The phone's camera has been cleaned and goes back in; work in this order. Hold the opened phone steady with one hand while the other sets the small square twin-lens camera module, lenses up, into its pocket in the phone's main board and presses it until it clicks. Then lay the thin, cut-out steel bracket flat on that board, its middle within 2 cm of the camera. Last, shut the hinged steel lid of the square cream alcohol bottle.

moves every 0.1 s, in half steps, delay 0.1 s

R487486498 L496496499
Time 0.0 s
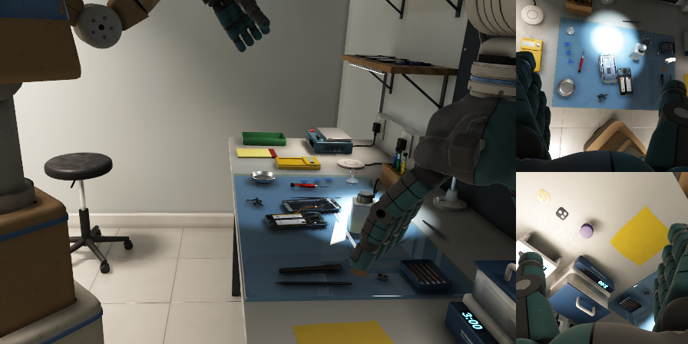C519 R555557346499600500424500565157t500404681i543593684m514593684r486593684l457593684e495433344 L500501543562578492513479403157t500597680i543407683m514407683r486407683l457407683e402504519

R489488504502500499500t500506500i500494500m500494500r500494500l500494500 L497500497500502500500
R489490512506502498500t500511500i500489500m500489500r500489500l500489500 L496506495500506500500
R490492525513504493500t500511500i500489500m500489500r500489500l500489500 L497520486500514500500
R493496541520506491500t500510499i500489500m500489500r500489500l500489500 L498532482501522502500
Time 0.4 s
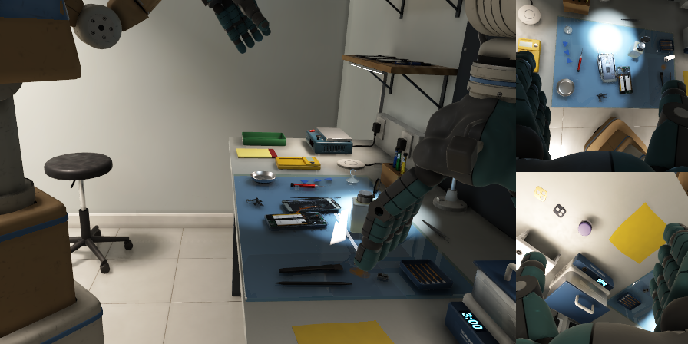C519 R556558348500600503425498566149t500411682i543585684m514585684r486585684l457585684e494434342 L500502542562578490510479403157t500597680i543407683m514407683r486407683l457407683e402504519

R496496556526506489500t500509499i500489500m500489500r500489500l500489500 L498544475501530502500
R500496566531508485500t500510499i500489499m500489499r500489499l500489499 L496548470500534500500
R501494570532508482500t500510499i500490499m500490499r500490499l500490499 L496552463498536501500
R506492570531508481500t500510500i500489500m500489500r500489500l500489500 L493552462497536499500
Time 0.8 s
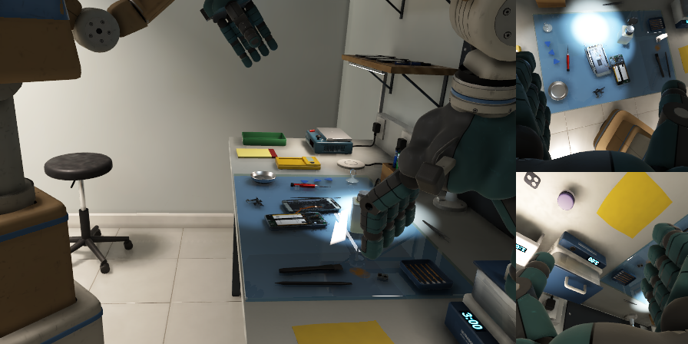C519 R558560361510597521428492569124t500422681i543572684m514572684r486572684l457572684e494434342 L500513536557578476487480403157t500597680i543407683m514407683r486407683l457407683e401506518

R508488576531508481500t500511500i500488500m500488500r500488500l500488500 L492550460497536497500
R509484575531508479500t500511500i500488500m500488500r500488500l500488500 L491550461496536495500
R510478577530510477500t500511500i500488500m500488500r500488500l500488500 L491548461495534493500
R512476576527510476500t500511500i500488500m500488500r500488500l500488500 L489546462495534491500
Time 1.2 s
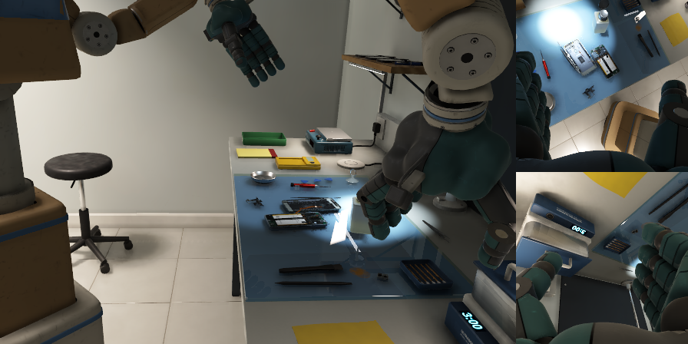C519 R562560377526588540431487571100t500433681i543558684m514558684r486558684l457558684e491439337 L499525527550576460461478411157t500597680i543407683m514407683r486407683l457407683e400508517

R513472578524510472500t500511500i500488500m500488500r500488500l500488500 L488544460492534490500
R513468578521510469500t500511500i500488500m500488500r500488500l500488500 L485544458492532488500
R511464579515510469500t500511500i500488500m500488500r500488500l500488500 L485542458491530486500
R509462580510510469500t500511500i500488500m500488500r500488500l500488500 L484538459492530484500
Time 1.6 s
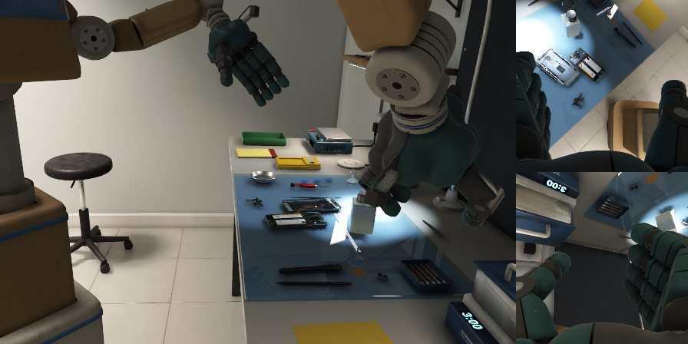C519 R567556395545574550434489575075t500444681i543544684m514544684r486544684l457544684e487446332 L497535518544570444438478425157t500597680i543407683m514407683r486407683l457407683e399510515

R504460577502510470500t500512500i500488500m500488500r500488500l500488500 L484536459491530482500
R501460574494510470500t500512500i500488500m500488500r500488500l500488500 L483536457489528481500
R494464568485506476500t500512500i500488500m500488500r500488500l500488500 L483534457489526481500
R489470559476504481500t500512500i500488500m500488500r500488500l500488500 L481532458488524479500
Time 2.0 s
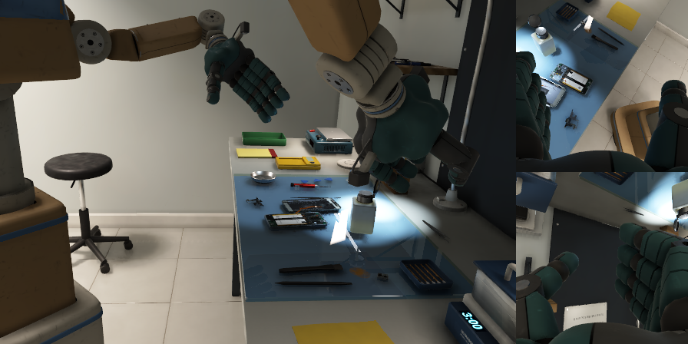C519 R570550412563563545439505579049t500456681i543530684m514530684r486530684l457530684e485458329 L494544509539559430420484442157t500597680i543407683m514407683r486407683l457407683e397513513

R485476548471500489500t500513500i500493500m500493500r500493500l500493500 L480530456487522475500
R482484540469498496500t500513500i500494500m500494500r500494500l500494500 L480530456486520473500
R480490533466494501500t500513500i500496500m500496500r500496500l500496500 L480526456486520473500
R477496525468492505500t500506500i500499500m500499500r500499500l500499500 L478526457486518473500
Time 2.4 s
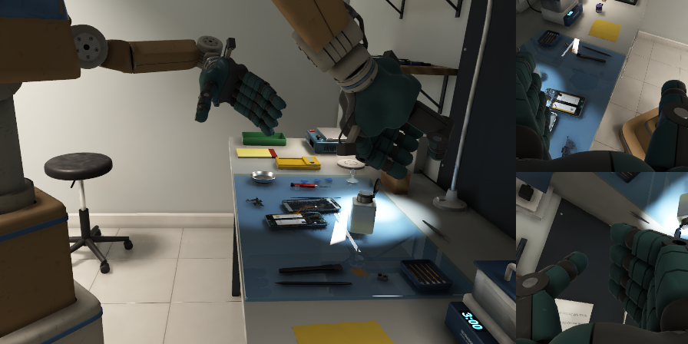C519 R568547422568567531440526576026t500469681i543520684m514520684r486520684l457520684e486473332 L491551500536545418410495458157t500597680i543407683m514407683r486407683l457407683e396516511

R475498519469490509500t500510496i500494498m500494498r500494498l500494498 L480522460486514473500
R474502516470488512500t500503500i500499500m500499500r500499500l500499500 L480518467487510475500
R472502516472484516500t500505499i500498500m500498500r500498500l500498500 L484512474489508481500
R472504516473484520500t500516494i500494498m500494498r500494498l500494498 L487506481493504487500
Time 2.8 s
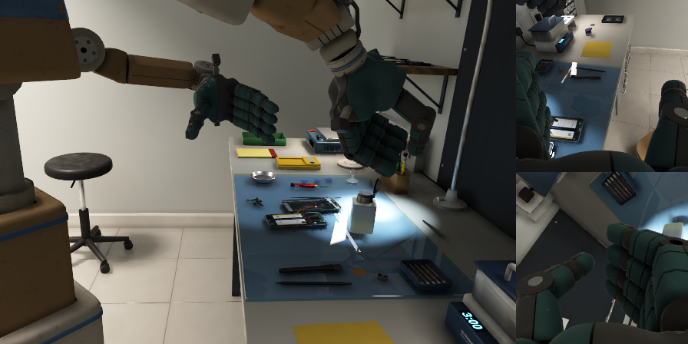C519 R563548426560578519431537562015t500476680i543517683m514517683r486517683l457517683e488484338 L488556492535529411406510467157t500597680i543407683m514407683r486407683l457407683e394517509

R471504514476484521500t500501500i500501500m500501500r500501500l500501500 L492500490497502492500
R469504513478482521500t500503500i500499500m500499500r500499500l500499500
R469502513481482519500t500496503i500504501m500504501r500504501l500504501
R470502512486482520500
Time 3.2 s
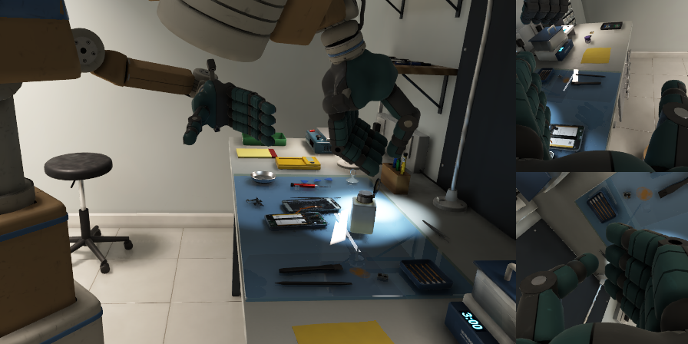C519 R556550430545589511418535546009t500481679i543515683m514515683r486515683l457515683e491492346 L487557490535526410406514468157t500597680i543407683m514407683r486407683l457407683e394518509

R477500508489486517500
R485498505493492511500
R491496503496496506500
R494496500
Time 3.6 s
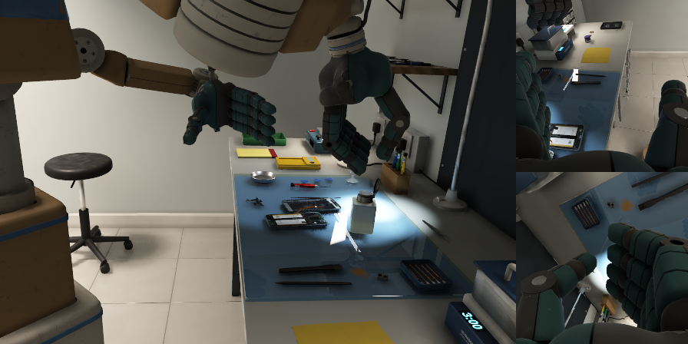C519 R552551432534594509411529535013t500479680i543518683m514518683r486518683l457518683e493495352 L487557490534526410406513468157t500597680i543407683m514407683r486407683l457407683e394518509

hold
hold
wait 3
R495494498 L490494497
R495492498 L490492497
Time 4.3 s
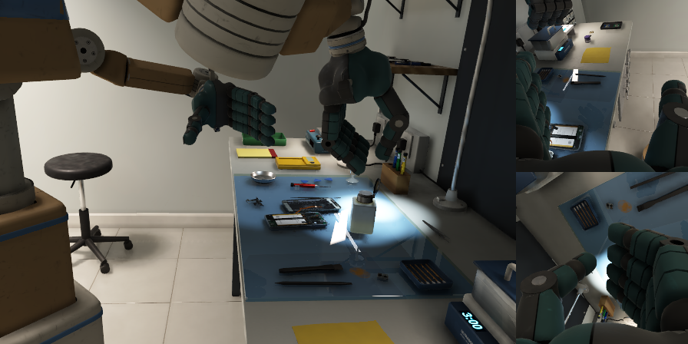C519 R552551432533594508411529535014t500479680i543518683m514518683r486518683l457518683e494496352 L487557490534526410406513468157t500597680i543407683m514407683r486407683l457407683e394518509

R495492498 L490492497
hold
hold
hold
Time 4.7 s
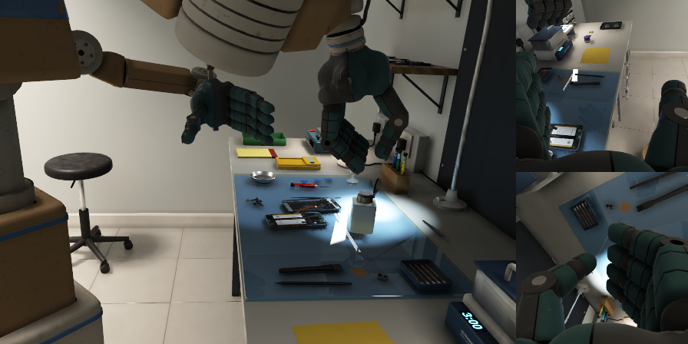C519 R552550432533594508411529535014t500479680i543518683m514518683r486518683l457518683e494495352 L486556490534526410406513468157t500597680i543407683m514407683r486407683l457407683e393519508

R497498499
R497504499e501518508 L495504498e512496509
R496516499e501530508 L495518498e512508509
R496530499e501544508 L495530498e512520509
R497542499e497554510 L496540499e512524511
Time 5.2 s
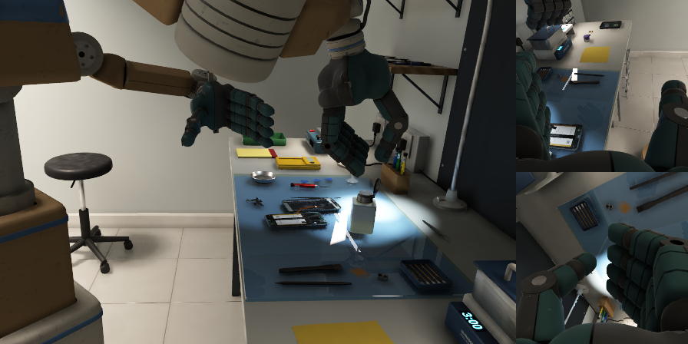C519 R552552432533594508411529535014t500479680i543518683m514518683r486518683l457518683e494497352 L486559490534526410406513468157t500597680i543407683m514407683r486407683l457407683e394521508

R497546499e497558510 L496544499e513524512
R496540499e499552509 L496540499e512526511
R496534499e501548508 L496534499e511528507
R497530499e503544508 L495530498e509530507
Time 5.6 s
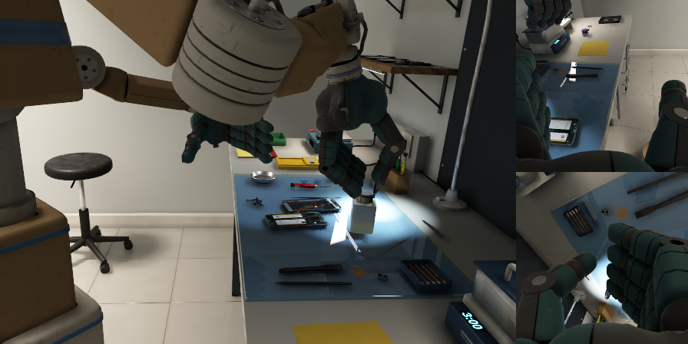C519 R552563432533594508411528535014t500479680i543518683m514518683r486518683l457518683e493507352 L486569490534526410406513468157t500597680i543407683m514407683r486407683l457407683e394528509

R497532499e503544508 L495532498e509528507
R497532499e503544508 L495532498e511528507
R497534499e501546508 L496534499e509528507
R497534499e501546508 L496534499e509528507
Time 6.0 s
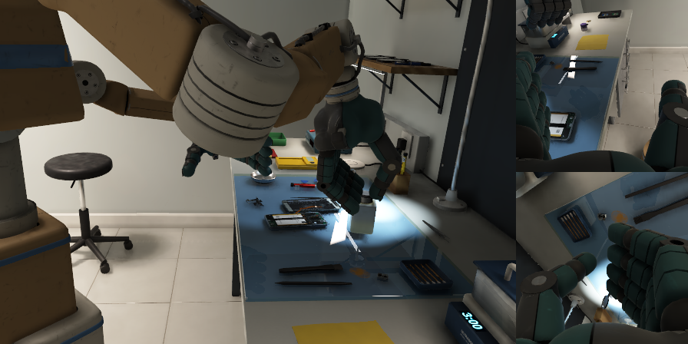C519 R552571432533594508411529535014t500479680i543518683m514518683r486518683l457518683e493515352 L486577490534526410406513468157t500597680i543407683m514407683r486407683l457407683e394537508

R496534499e501546508 L495534498e509528507
R496532499e502544506 L495530498e509528507
R497530499e502542506 L495530498e509528507
R497530499e503542508 L496530499e509528507
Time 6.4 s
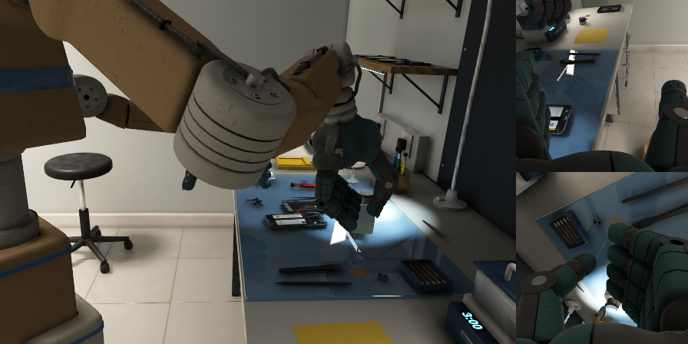C519 R552579432533594508411529535014t500479680i543518683m514518683r486518683l457518683e493523352 L486585490534526410406513468157t500597680i543407683m514407683r486407683l457407683e394545508

R497530499e505540507 L496530499e508530506
R496522499e508534504 L496522499e506536504
R496510499e508522504 L495510498e505524502
R497498499 Le508504504
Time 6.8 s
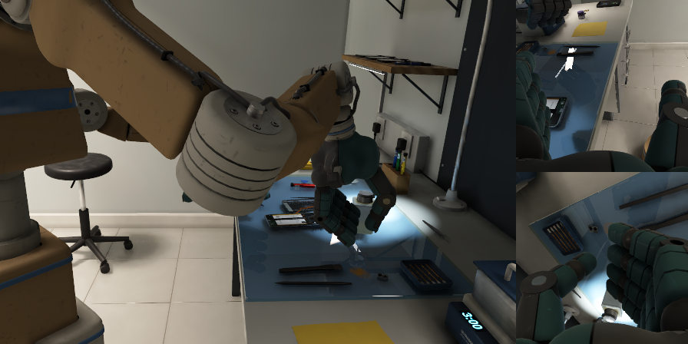C519 R552586432533594508411528535014t500479680i543518683m514518683r486518683l457518683e494530352 L486592490534526410406513468157t500597680i543407683m514407683r486407683l457407683e394554508

hold
hold
hold
hold
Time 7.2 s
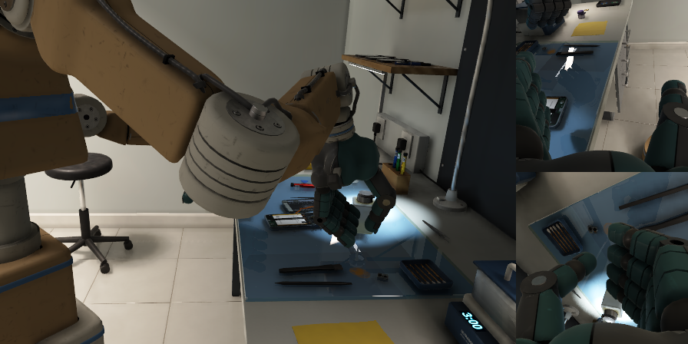C519 R552586431533594508411529535014t500479680i543518683m514518683r486518683l457518683e494530352 L486592490534526410406513468157t500597680i543407683m514407683r486407683l457407683e393556508

R500498500499500503500 L497498499
R504500499498500507500 L499500498
R515508499496500514500 L499502496
R525518500495500521500 L501504496
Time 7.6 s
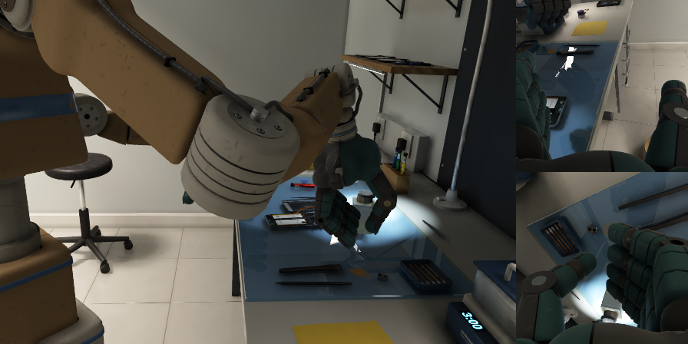C519 R552587432531595508410526535014t500479680i543518683m514518683r486518683l457518683e495531353 L487593490534526410406513468157t500597680i543407683m514407683r486407683l457407683e394555508

R536534500494500525500 L502510495
R544546499493500528500 L504510494
R538550499492500526500 L504512492
R528546501495502521500 L502510493
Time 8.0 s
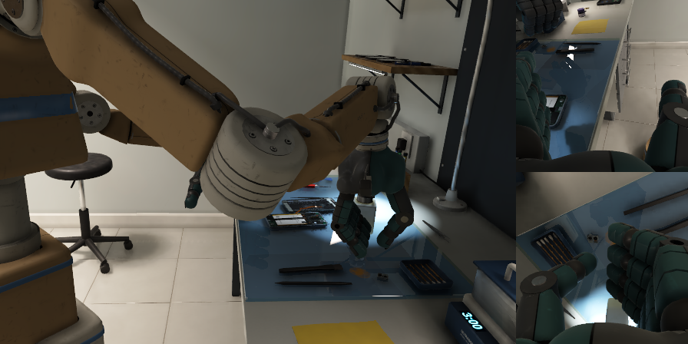C519 R560595431512599503406510534014t500479680i543518683m514518683r486518683l457518683e499537366 L488595489534526410406513468157t500597680i543407683m514407683r486407683l457407683e396553509

R515532501496502512500 L500508494
R506518498498500505500 L497506492
R499506498498500501500 L495500493
L496498495
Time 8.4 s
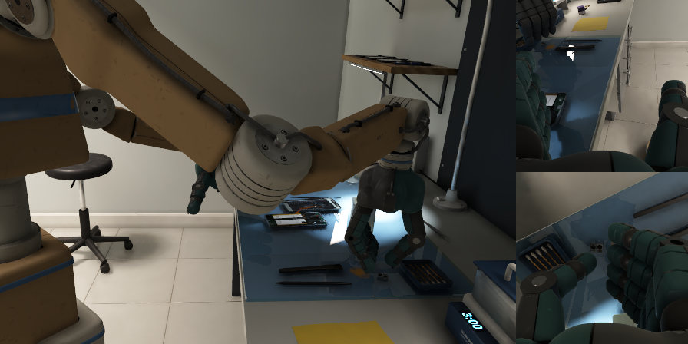C519 R564603432500600500406500534014t500479680i543518683m514518683r486518683l457518683e501541377 L490599488534526410406513468157t500597680i543407683m514407683r486407683l457407683e398551510

hold
hold
hold
hold
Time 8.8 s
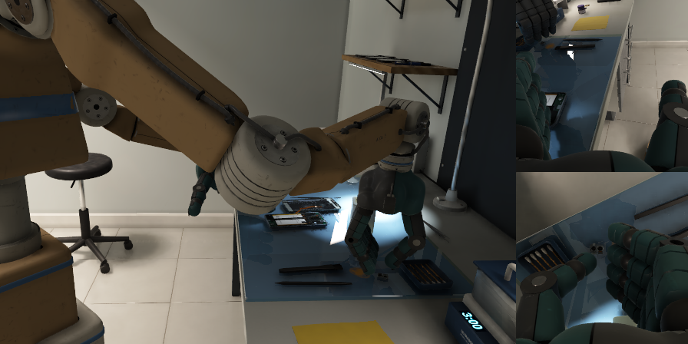C519 R564603432500600500406500534014t500479680i543518683m514518683r486518683l457518683e501541378 L490599488534526410406513468157t500597680i543407683m514407683r486407683l457407683e399550510

hold
hold
L492492496
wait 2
L492494496
hold
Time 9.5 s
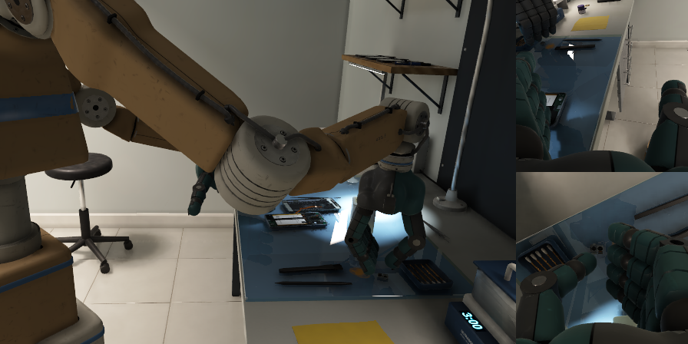C519 R564603432500600500406500534014t500479680i543518683m514518683r486518683l457518683e501541378 L490599487534526410406513468157t500597680i543407683m514407683r486407683l457407683e398550510

L492494496
hold
L492496496
hold
hold
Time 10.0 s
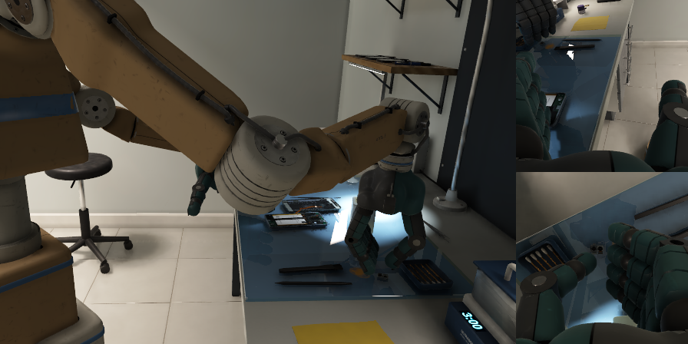C519 R564603432500600500406500534014t500479680i543518683m514518683r486518683l457518683e501541378 L490599487534526410406513468157t500597680i543407683m514407683r486407683l457407683e398550510

L495496498
hold
hold
hold
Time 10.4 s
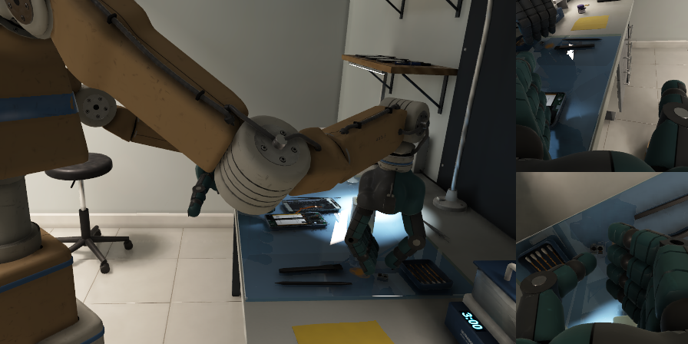C519 R564603432500600500406500534014t500479680i543518683m514518683r486518683l457518683e501541378 L490600487534526410406513468157t500597680i543407683m514407683r486407683l457407683e399550510

L492494496
L492496496
hold
L493496498
hold
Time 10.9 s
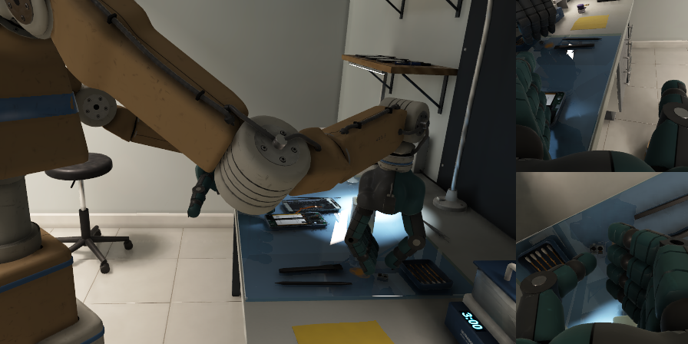C519 R564603432500600500406500534014t500479680i543518683m514518683r486518683l457518683e501541378 L490600487534526410406513468157t500597680i543407683m514407683r486407683l457407683e399550510

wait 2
R497496499
R499500498499498498500 L492494496
R502502499499496496500 L492496496
R502504499499496496500
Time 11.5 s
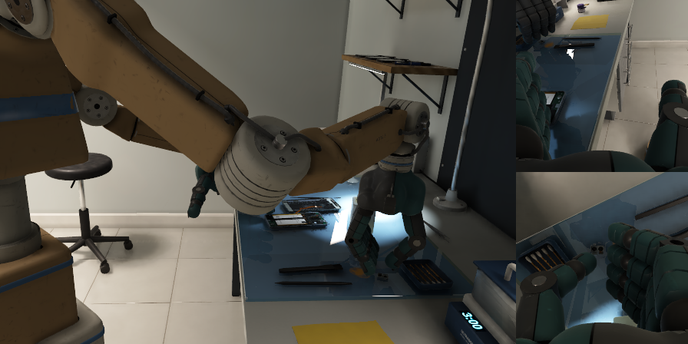C519 R565604431500600500406500533014t500479680i543518683m514518683r486518683l457518683e501541378 L490600487534526410406513468157t500597680i543407683m514407683r486407683l457407683e399549511

R501502497
R501502497499496498500 L493496498
R499502498
R497502499 L492494496
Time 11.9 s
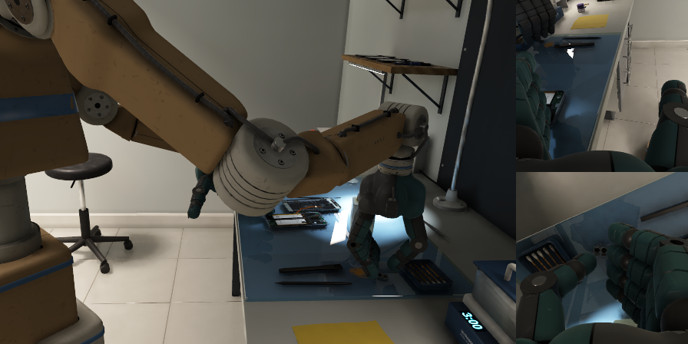C519 R566606431502600499405502530014t500479680i543518683m514518683r486518683l457518683e500542379 L490601487534526410406513468157t500597680i543407683m514407683r486407683l457407683e400548511

R497502499 L492494496
R497502499
R497502499 L492494496
R498502501 L492496496
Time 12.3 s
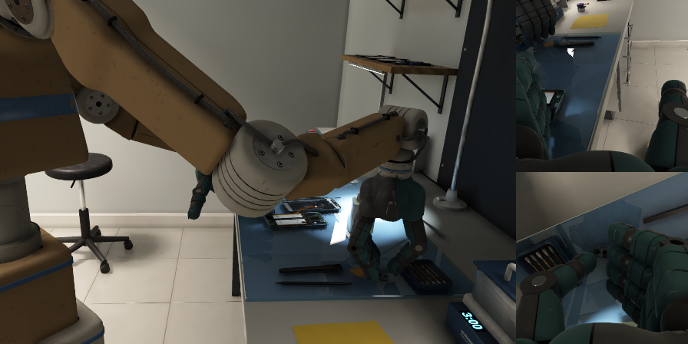C519 R566607431502600499405503530014t500479680i543518683m514518683r486518683l457518683e500543379 L490601487534526410406513468157t500597680i543407683m514407683r486407683l457407683e400548511

R496502499
R496502499
R496502499 L490494497
R497500499
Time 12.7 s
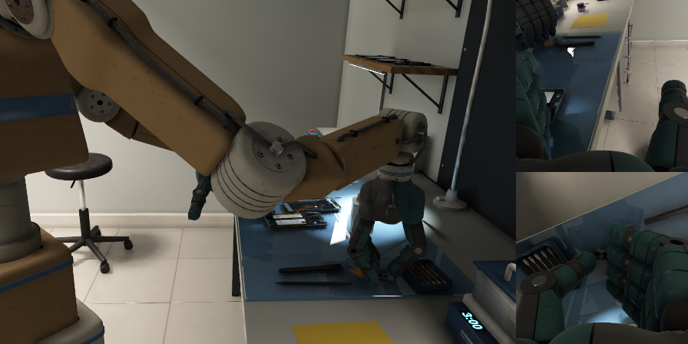C519 R566608431502600499405503530014t500479680i543518683m514518683r486518683l457518683e500544379 L490602487534526410406513468157t500597680i543407683m514407683r486407683l457407683e401547512

R497500499 L492494496
R498502501
R496496499 L490494497500502500500e534448520
Le534448520
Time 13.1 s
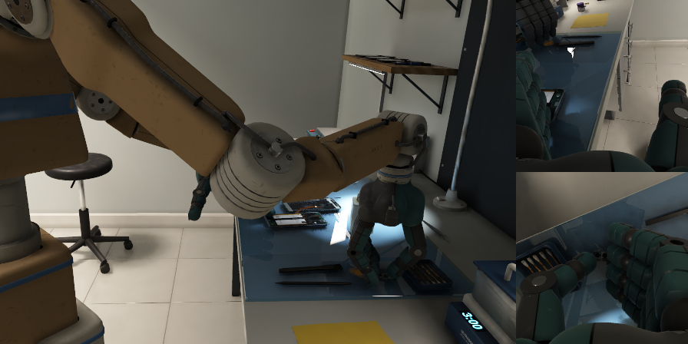C519 R566609431502600499405503530013t500479680i543518683m514518683r486518683l457518683e500544380 L490602487534526410406514468157t500597680i543407683m514407683r486407683l457407683e401546512

hold
hold
hold
hold
